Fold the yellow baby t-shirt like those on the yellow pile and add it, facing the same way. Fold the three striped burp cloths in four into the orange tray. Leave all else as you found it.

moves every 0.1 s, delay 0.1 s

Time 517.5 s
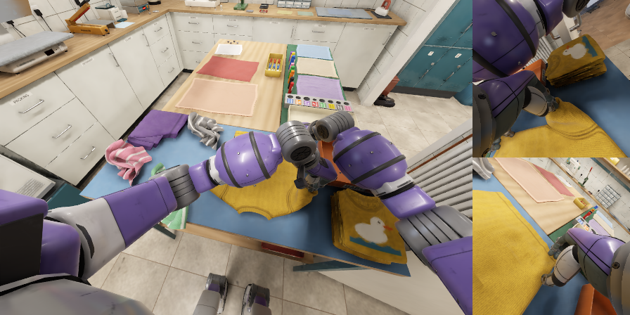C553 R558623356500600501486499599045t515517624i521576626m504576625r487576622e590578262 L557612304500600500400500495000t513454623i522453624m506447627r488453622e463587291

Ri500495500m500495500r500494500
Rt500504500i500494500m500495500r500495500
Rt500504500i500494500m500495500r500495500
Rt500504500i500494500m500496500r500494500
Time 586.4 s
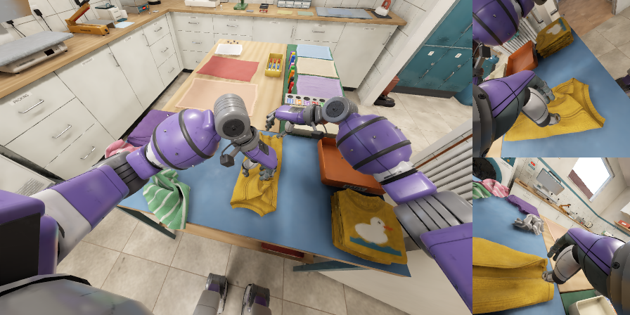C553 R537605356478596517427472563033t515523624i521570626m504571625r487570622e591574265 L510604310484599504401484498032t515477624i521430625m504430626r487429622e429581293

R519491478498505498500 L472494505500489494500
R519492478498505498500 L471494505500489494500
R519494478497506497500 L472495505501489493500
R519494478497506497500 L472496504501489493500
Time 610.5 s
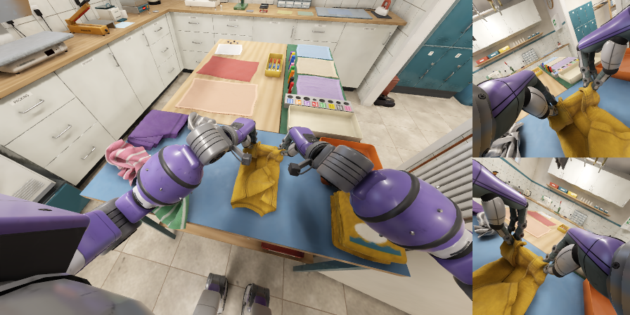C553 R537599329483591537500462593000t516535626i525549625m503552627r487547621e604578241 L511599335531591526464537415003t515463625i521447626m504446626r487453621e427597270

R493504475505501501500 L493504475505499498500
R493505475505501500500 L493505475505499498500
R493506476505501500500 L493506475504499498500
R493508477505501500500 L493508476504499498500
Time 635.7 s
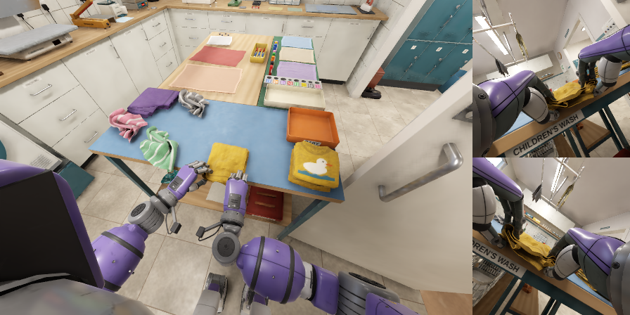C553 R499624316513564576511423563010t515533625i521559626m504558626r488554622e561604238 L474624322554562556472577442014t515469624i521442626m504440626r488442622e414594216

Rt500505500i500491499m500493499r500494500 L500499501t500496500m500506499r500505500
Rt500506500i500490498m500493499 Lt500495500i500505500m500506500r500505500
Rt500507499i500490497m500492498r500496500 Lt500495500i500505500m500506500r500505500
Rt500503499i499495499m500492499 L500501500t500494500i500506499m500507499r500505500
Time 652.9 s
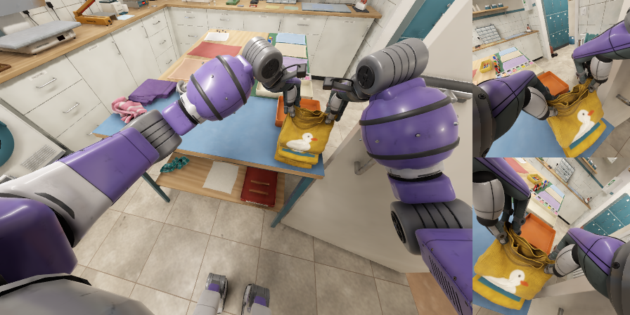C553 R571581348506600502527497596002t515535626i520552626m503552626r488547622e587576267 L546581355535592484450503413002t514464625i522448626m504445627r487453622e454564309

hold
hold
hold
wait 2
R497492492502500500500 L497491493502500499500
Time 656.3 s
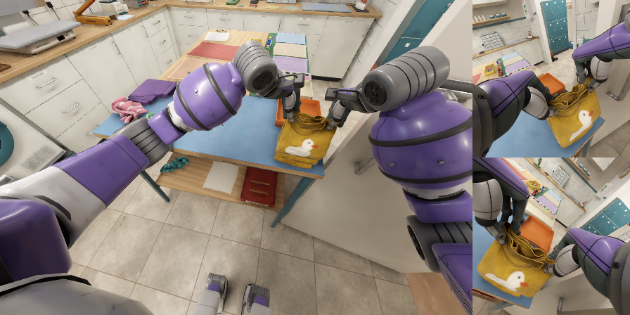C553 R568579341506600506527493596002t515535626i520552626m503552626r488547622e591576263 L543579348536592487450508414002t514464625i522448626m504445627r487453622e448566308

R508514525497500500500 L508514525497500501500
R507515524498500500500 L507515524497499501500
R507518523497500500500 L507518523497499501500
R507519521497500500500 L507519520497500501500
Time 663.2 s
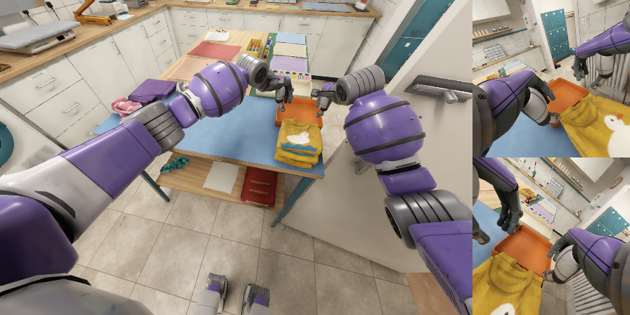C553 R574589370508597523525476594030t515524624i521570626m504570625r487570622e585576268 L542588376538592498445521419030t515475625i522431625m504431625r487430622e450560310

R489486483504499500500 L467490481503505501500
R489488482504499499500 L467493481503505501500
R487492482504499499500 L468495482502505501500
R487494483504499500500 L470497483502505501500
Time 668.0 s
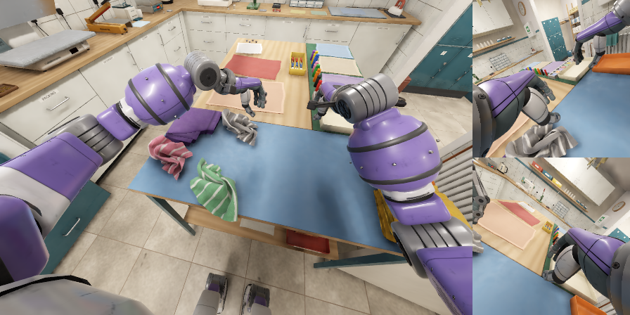C553 R562581355505594533515466593030t515524624i521570626m504570625r487570622e589581259 L514583361536593501431527433028t515474624i521431625m504432625r487431622e421562303

R479503490499485499500 L477501498503511501500t500498500i501500500m500500501
R477504489499484500500 L474501498503511501500t500496499i500502500m500501500
R476504489499484500500 L472502497503511501500t500504501i500500501
R475505488499485500500 L470502497503511501500
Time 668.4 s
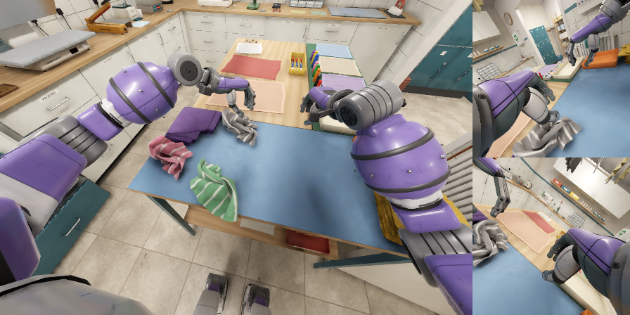C553 R552583351499595533493467594030t515524624i521570626m504570625r487570622e591581257 L503584360534594499421529447022t515470624i521433625m504433625r487432622e414560300

R473505488499485500500 L469503496503511502500t500504501
R472506488499485500500 L469503495503511502500
R470507487499484500500 L468504494503512501500
R470508487499484500500 L467504494503512501500
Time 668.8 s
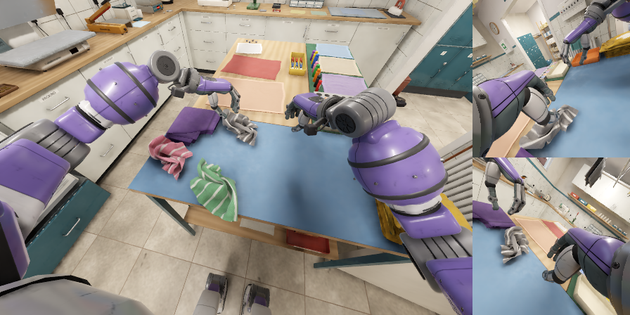C553 R540585345492595530471469591030t515524624i521570626m504570625r487570622e591582256 L490585358532595498412529462026t515473624i521433626m504433625r487432622e407560295

R469508487499485500500 L467506493502511501500
R469509487499485500500 L467507492502511502500
R469510487499485499500 L468507491503511502500
R468512487499485499500 L468507490503511501500
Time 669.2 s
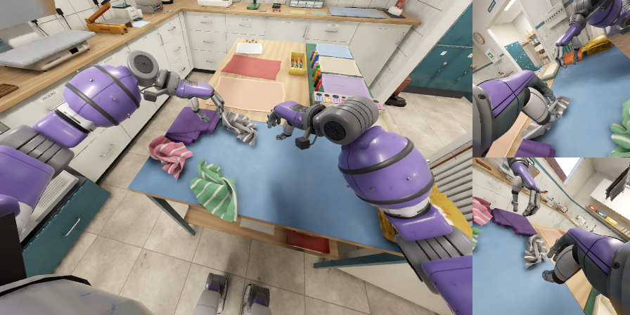C553 R526589339487595527452470582030t515524624i521570626m504570625r487570622e589583256 L476588355530595497407529478026t515473624i521433626m504433625r487432622e402559291

R468512488499485500500 L469509489503511501500e488496491
R469513489499484500500 L471510489503511501500e489495492
R470513489499484500500 L472511488503511502500
R470514490499485500500 L475511488503511502500
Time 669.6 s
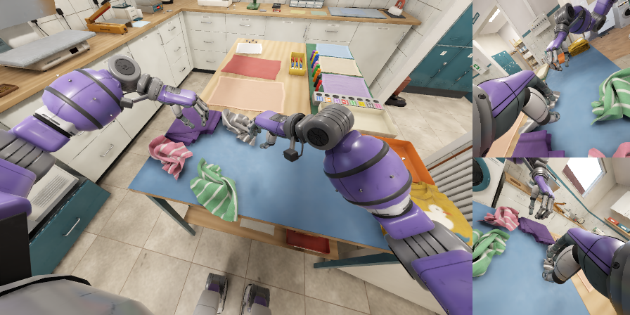C553 R513595334482596522434472570030t515524624i521570626m504570625r487570622e586584258 L463592350528596497404528494026t515473624i521433626m504433625r487432622e397558287

R471515490499485500500 L477510488503511501500
R474516491499485500500 L479510488502510501500
R475516492499485500500 L481510488502509501500
R477516494499485500500 L484510489501506501500
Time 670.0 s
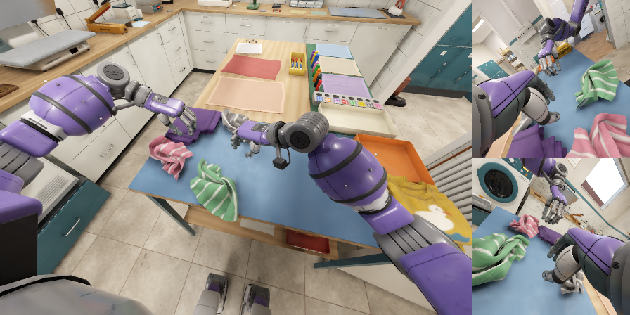C553 R501602330478596516420473553030t515524624i521570626m504570625r487570622e581585261 L454596345526596497404527510026t515473624i521433626m504433625r487432622e394558283

R478516494499485499500 L487509491
R480516495499487499500 L493505495
R482516496499490500500 L498502498
R485516497
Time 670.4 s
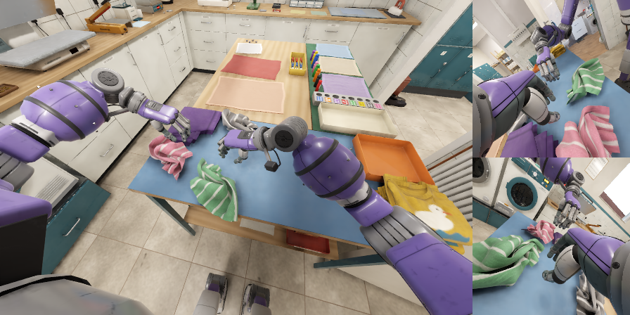C553 R492608328476597510411474538030t515524624i521570626m504570625r487570622e576585264 L450598342526597497404526512026t515473624i521433626m504433625r487432622e393557281

R487514498 L500500500
R493508498500500500500
R497502499
hold
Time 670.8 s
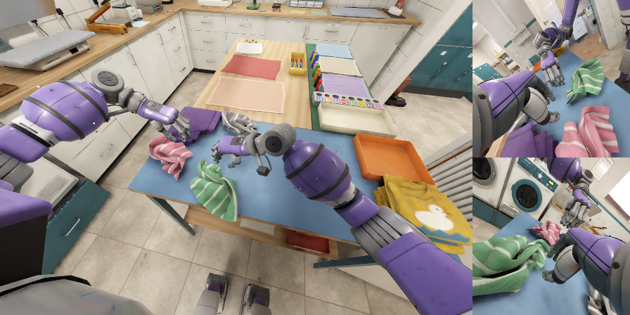C553 R489612327476597510411474536030t515524624i521570626m504570625r487570622e574587264 L450598342526597497404526512026t515473624i521433626m504433625r487432622e392557281

hold
R501503499502499505500t500501500i500499500r500498500
R501505498503497510500t500506499i500496499m500499500
R502508498504497513500t500501501i500498500
R502508498505497513500t500504499i500497499
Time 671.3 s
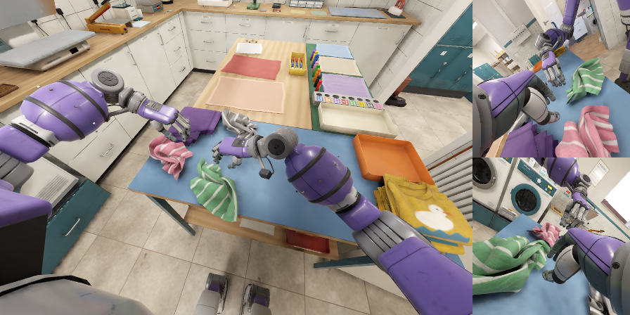C553 R489613326467594512412465533026t515527624i521567625m504569625r488568622e575589260 L450598342526597497404526512026t515473624i521433626m504433625r487432622e392557281

R502510498504497512500t501510498i500494499m500497500
R500511498504497512500t500501500i500499500m500501500
R500510499504497512500t500496501i500502501m500499501
R500510500505497512500i500504501
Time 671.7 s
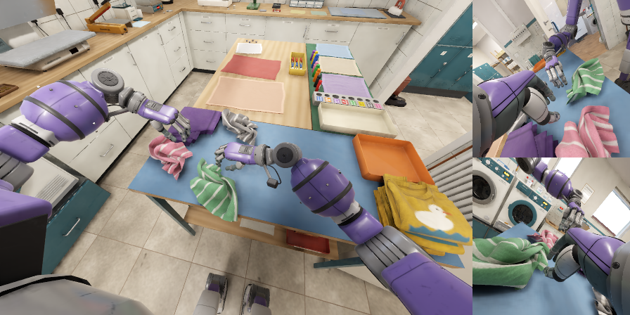C553 R489617326452586515418450528017t516533623i521563624m504568625r488568622e575592255 L450598342526597497404526512026t515473624i521433626m504433625r487432622e392557281

R500508500504498510500
R499507500503498507500
R496505501
R493504502500500501500
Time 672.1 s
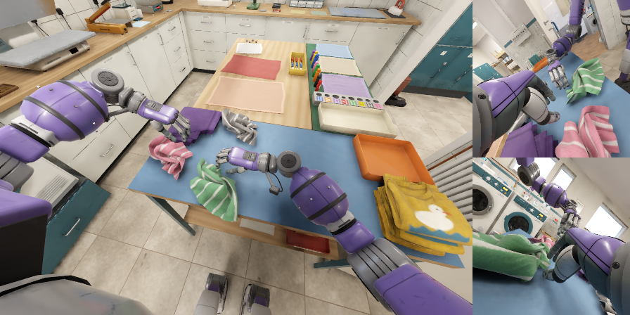C553 R488620326438577518426436521025t515527624i521567626m504567626r488568622e570597251 L450598342526597497404526512026t515473624i521433626m504433625r487432622e392557281

R491503501
R490502501500500500500
R490501502t500497501
R490501502
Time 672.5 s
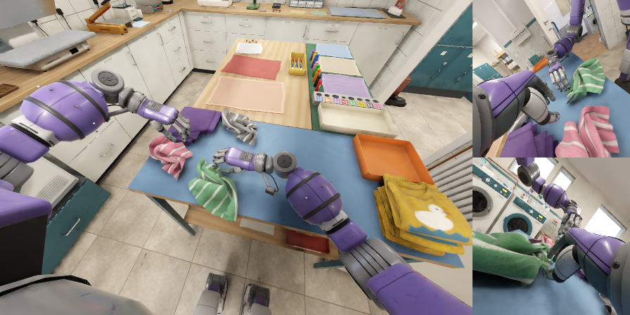C553 R484620327438576518427436521023t515529624i521567626m504567626r488568622e568597252 L450598342526597497404526512026t515473624i521433626m504433625r487432622e392557281

R491500502t499496501
R493499502t499496501
R496497501t499496501
R498495500t500496500
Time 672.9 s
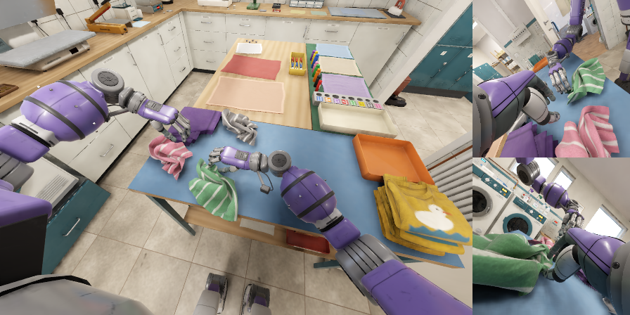C553 R481620327438577518426436521025t515527625i521567626m504567626r488568622e566597253 L450598342526597497404526512026t515473624i521433626m504433625r487432622e392557281

R499494500
R500495500t500501500
Rt500502500
hold
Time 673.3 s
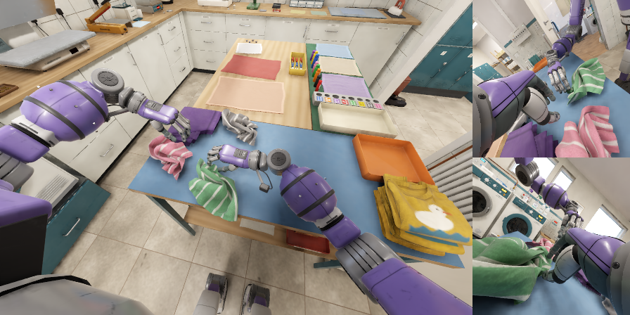C553 R481618327438577518426436521028t515524625i521567626m504567626r488568622e567596254 L450598342526597497404526512026t515473624i521433626m504433625r487432622e392557281

hold
R499501500498500495500t500504500i500497500m500497500r500497500
R499503500497500489500t501507498i500497499m500497499r500493500
R499503500496500486500t500503500i500498500r500498500
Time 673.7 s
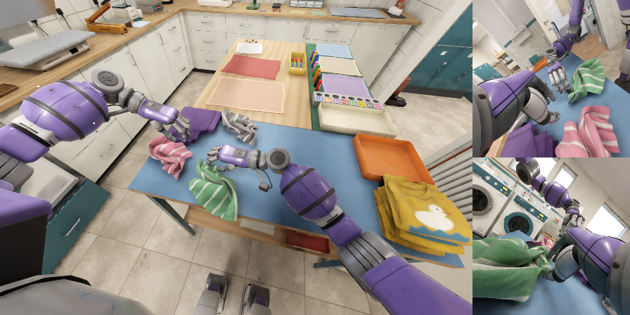C553 R481619327444581516422442523021t515529625i521565625m504565626r487565622e568595256 L450598342526597497404526512026t515473624i521433626m504433625r487432622e392557281

R499504499496500486500t500506498i500497499m500498499r500495500e507486517
R499504500496500486500t501511497i500494498m500497499e504487517
R499504500496500487500t500501500i500499500m501500500r500499500e501489516
R499503499497500492500t500501500i500499500m501500500r500498500
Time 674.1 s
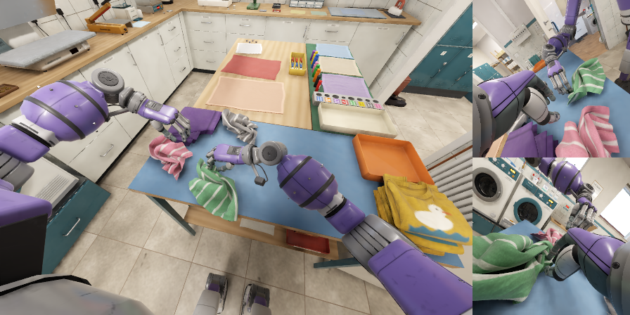C553 R481621327460591512413458525010t516537622i521561624m504563624r487561622e570591261 L450599342526597497404526512026t515473624i521433626m504433625r487432622e392557281

Rt500502500i500498500m500499500
R500499500t500503499i500498500
Rt500501500i500499500r500498500
Rt500498501
Rt500499500r500498500
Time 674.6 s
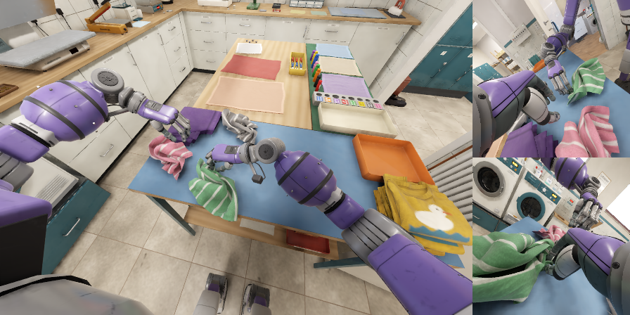C553 R481621327464593510411463526010t515536623i521560624m504562624r487558622e570589264 L450598342526597497404526512026t515473624i521433626m504433625r487432622e392557281

Rt500505499i500497500m500498500
Rt501512496i499494498m500496499
Rt501512496i499493498
Rt501509497i500494498m500496499r500499500
hold
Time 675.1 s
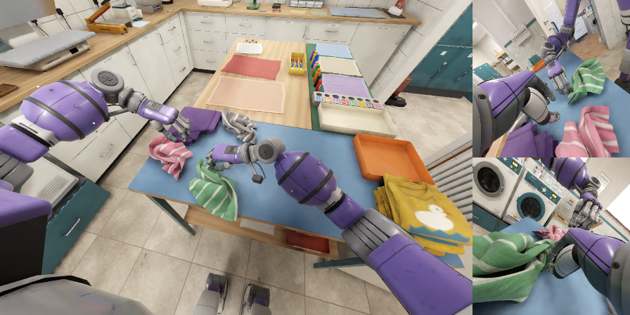C553 R481621327464593510411463526001t516542621i520557624m504559624r488557622e570589264 L450598342526597497404526512026t515473624i521433626m504433625r487432622e392557281

Rr500499500
Rt501508497r500498500
Rt501509497i499494498m500497499
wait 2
R502495500500504500500i500493498m501496499r500499500
R504489501500508500500
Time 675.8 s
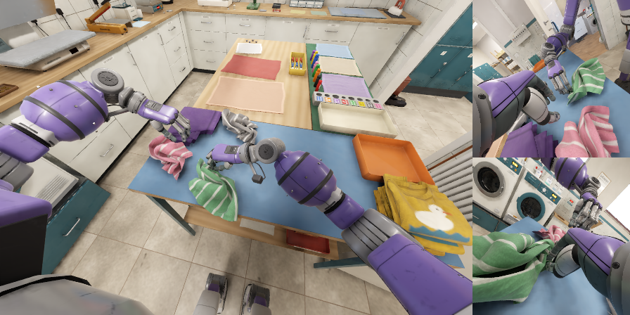C553 R481620327464593511411463528000t516542622i521557624m504558624r488555622e570589263 L450598342526597497404526512026t515473624i521433626m504433625r487432622e392557281

R506486501500510499500
R509486501500510499500
R513487501500509499500t501510496
R516488502500509500500i499493498
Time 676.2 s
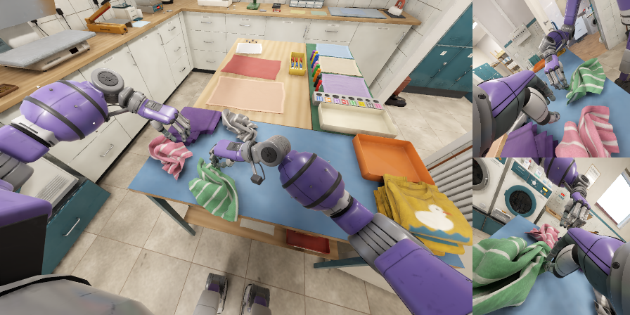C553 R485614327467593516416464540000t516542622i521556624m504558624r488554622e574589261 L450598342526597497404526512026t515473624i521433626m504433625r487432622e392557281

R518489503499510500500
R520492503499510499500
R520494503500510499500i500493497m500496499r500499500
R520496503500510499500
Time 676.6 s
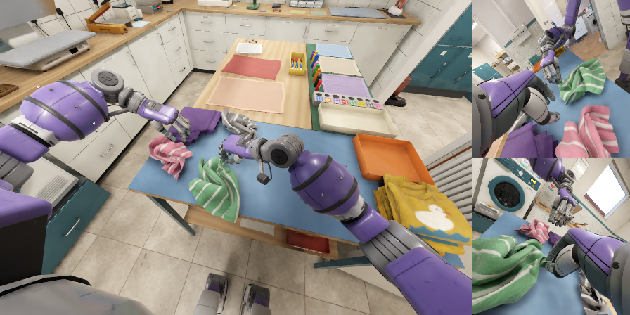C553 R493611329471594520422465552000t516542622i521556625m504557624r488554622e578590257 L450598342526597497404526512026t515473624i521433626m504433625r487432622e392557281

R519497503500509499500t501511496
R518498503499509499500
R516499503499507500500
R513500502500504500500i499492497
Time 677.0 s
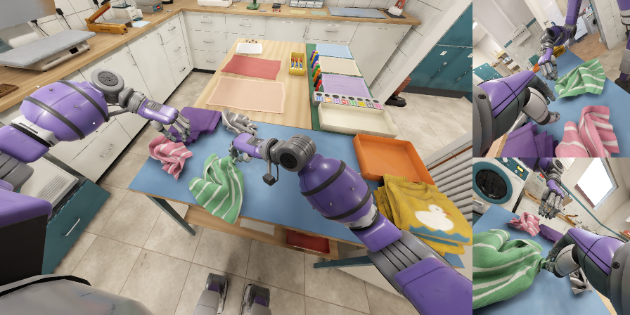C553 R501610330474594522429466562000t516543622i521557625m504555624r488553622e581591253 L450598342526597497404526512026t515473624i521433626m504433625r487432622e392557281

R508500501
Rm500498499
hold
hold
hold
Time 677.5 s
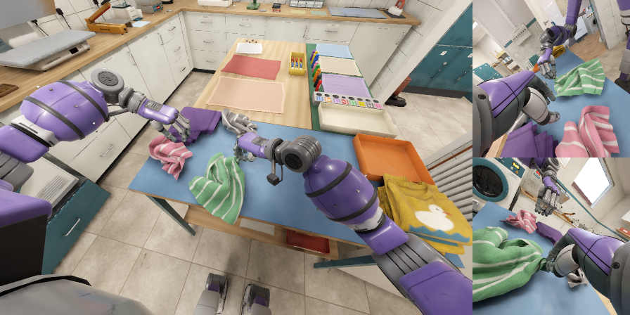C553 R503610331474594523430466563000t516543622i520557625m504555624r488553622e582590252 L450598342526597497404526512026t515473624i521433626m504433625r487432622e392557281

L506503500500500497500
L512506500499501495500
L517509500499501494500
L520509501499501493500
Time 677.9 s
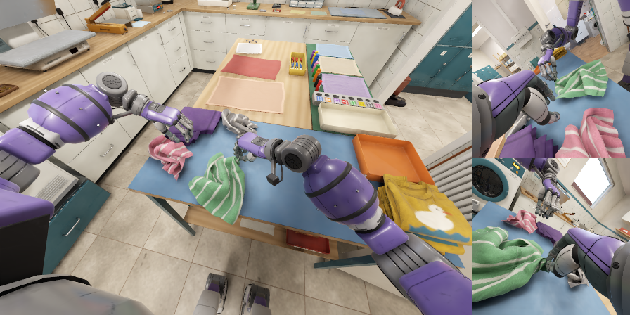C553 R503610330474594523430466563000t516543622i520557625m504555624r488553622e582590252 L455600342531595496406532513026t515473624i521433626m504433625r487432622e394560282

L522511500499501493500
L522512500499501493500
L523514500499501493500
L523515500499501493500
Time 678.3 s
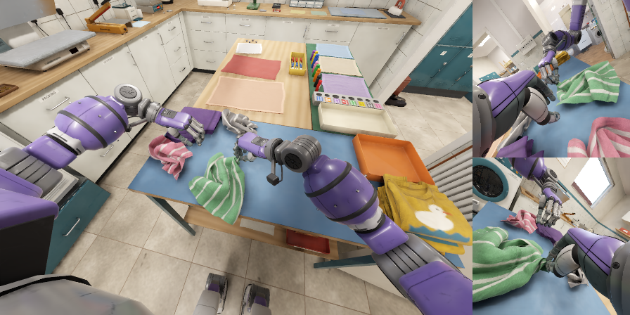C553 R503610330474594523430466563000t516543622i520557625m504555624r488553622e582590252 L465605342541591493410542513026t515473624i521433626m504433625r487432622e400566284

L522516499499501494500
L521517499499501494500e514512504
L518516499499501493500
L515517499500501494500
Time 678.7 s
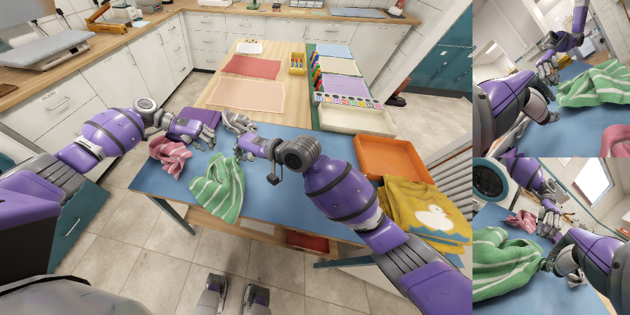C553 R503610331474594523430466563000t516543622i520557624m504555624r488553622e582590252 L473611342548587491414549514026t515473624i521433626m504433625r487432622e405571285

L513517499500501495500
L511514499
L512509498500500499500
L514505497
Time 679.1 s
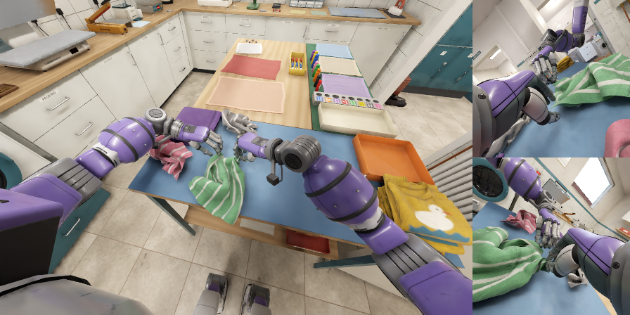C553 R503610331474594523430466563000t516543622i520557625m504555624r488553622e582590252 L479618341553584491417554515026t515473624i521433626m504433625r487432622e411576286

L515502496
L514500496
L512498498
L509497498
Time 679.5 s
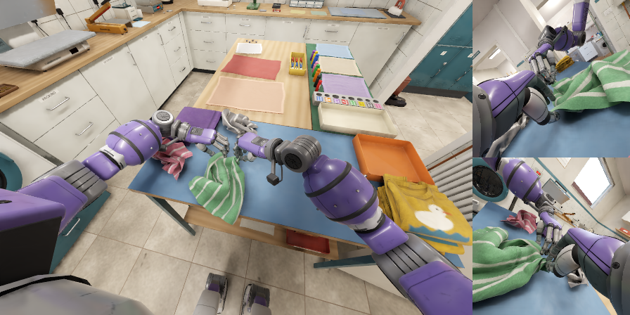C553 R503610331474594523430466563000t516543622i520557625m504555624r488553622e582590252 L485618340553584491417554515026t515473624i521433626m504433625r487432622e412578286

L506495499
L503495499
L501496500
hold
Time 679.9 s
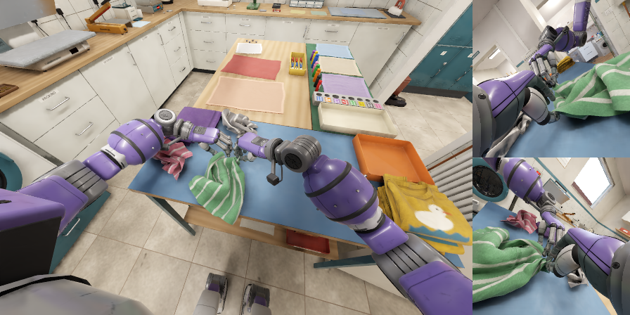C553 R503610331474594523430466563000t516543622i520557625m504555624r488553622e582590252 L487617339553584491417554515026t515473624i521433626m504433625r487432622e412578286

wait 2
L499501500t500495500i500506500m500504500r500506500
L498501500
L498501501t500495500i500506500m500504501r500506500
L498501501t500495500i500506500m500504501r500506500
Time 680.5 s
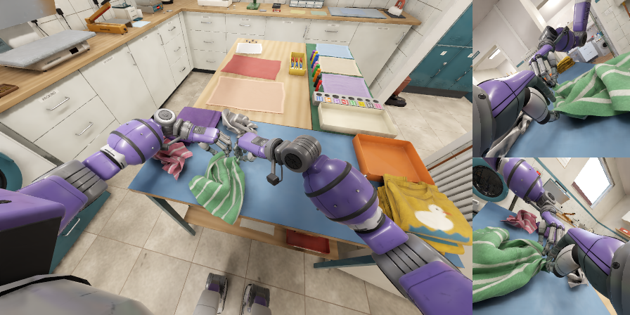C553 R503610331474594523430466563000t516543622i520557625m504555624r488553622e582590252 L487617339553584491417554515019t515470625i521437626m504436625r487436622e412578286

L498502500t500496500i500506500m500505500r500506500
L498502500t500495500i500506500m500506500r500506500
L498501501t500495500i500507500m500506500r500506499
L498501501t500495500i500507500m500506500r500506499
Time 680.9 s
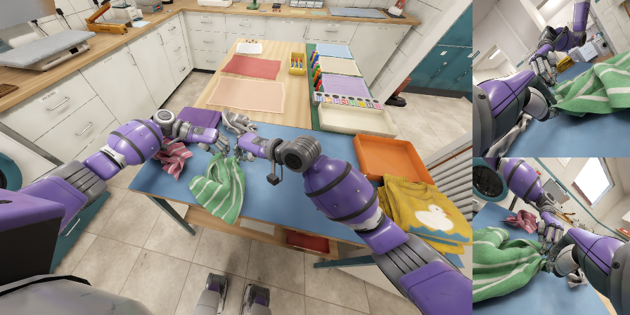C553 R503610331474594523430466563000t516543622i520557625m504555624r488553622e582590252 L486617340553584491417554515008t515465625i521444626m504441626r487443622e412578286

Lt500495500i500508499m500506500r500506500
L499501500t500495500m500506499r500505500
L499501500t500493499m500506499r500504500
Lt500493499i499504499m500503499
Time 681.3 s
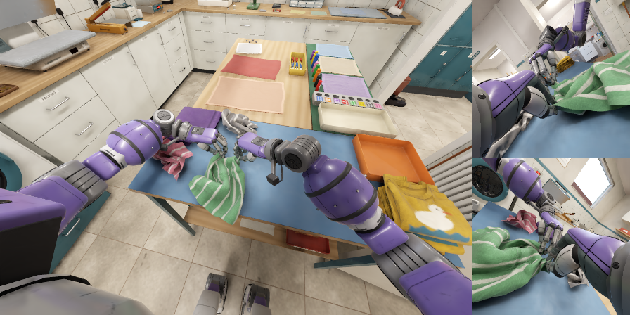C553 R503610331474594523430466563000t516543622i520557625m504555624r488553622e582590252 L485618340553584491417554515000t515462626i522448626m504449626r487451622e412578286

Lt501488496i498507498m500502499
Lt502480492i498512495m501505497
Lt503474489i498516493m501507496
hold
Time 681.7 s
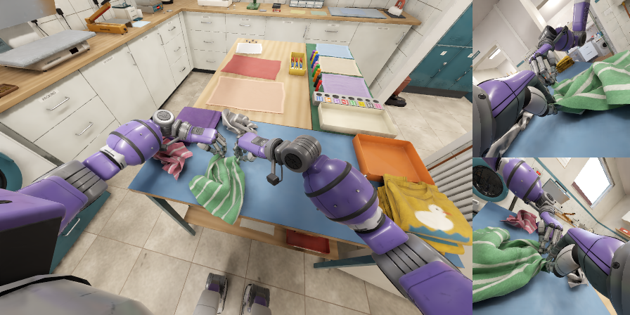C553 R503610331474594523430466563000t516543622i520557625m504555624r488553622e582590252 L485618340553584491417554515000t514460625i521449626m504450625r487453622e412578286

R501499500500501500500 L500499500500499500500
R505495499500503500500 L499493500499495500500
R510490498501505500500 L497487500499491501500e482493491
R513487498501506500500 L496483500499489502500
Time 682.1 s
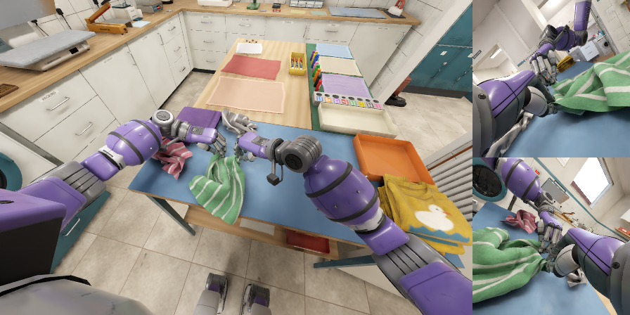C553 R504609330475594523431466564000t516543622i520557625m504555624r488553622e582591252 L485617340554584492417554512000t514460625i521448626m504451625r487453621e411578284

R514485498501507500500 L497481501500488502500
R515484498501507501500 L499479501500488501500
R516482499501507501500 L500478501499488501500
R518480499500506500500 L501476501499488501500
